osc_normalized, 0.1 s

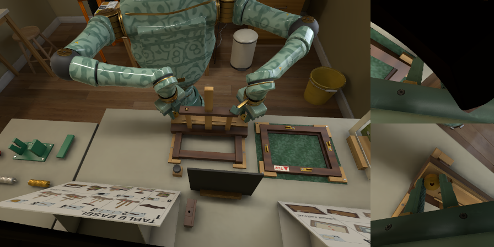R 404 -43 938, -11 8 -99, -54 83 12, 24. L 475 225 940, -15 -2 -99, -95 -26 15, 25. Base. Camera 923 -26 1584, -58 2 -81, 14 99 -8

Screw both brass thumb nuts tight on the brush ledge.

[0.000, 0.000, 0.000, -0.044, 0.020, -0.331, 0.62, 0.002, 0.000, 0.005, -0.049, -0.004, -0.332, 0.62, 0.000, 0.000, 0.000]
